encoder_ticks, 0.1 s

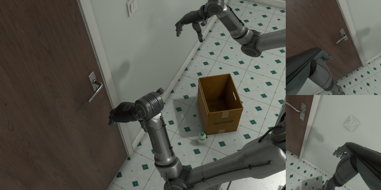R joints 34 22 116 20 -110 18, 657 -296 1102, -1 0 -100, 100 0 -1, 108, tips 18 -7 148, 25 118 150, 5 119 149, -15 120 145, -34 119 124. L joints 36 26 120 25 -115 22, 641 304 1139, 0 0 -100, -100 0 0, 114, tips 18 13 147, 25 -124 148, 5 -124 149, -15 -125 145, -33 -123 122. Torso joints 859. Camera 197 775 2151, 37 -48 -79, -86 -49 -10
2435,2303,3366,2276,792,2254,108,18,-7,148,25,118,150,5,119,149,-15,120,145,-34,119,124,2461,2348,3410,2336,738,2302,114,18,13,147,25,-124,148,5,-124,149,-15,-125,145,-33,-123,122,859

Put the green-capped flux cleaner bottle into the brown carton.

2382,2272,3353,2233,839,2209,90,18,3,148,25,108,150,5,108,149,-15,109,145,-33,113,127,2461,2348,3410,2336,738,2302,114,18,13,147,25,-124,148,5,-124,149,-15,-125,145,-33,-123,122,859
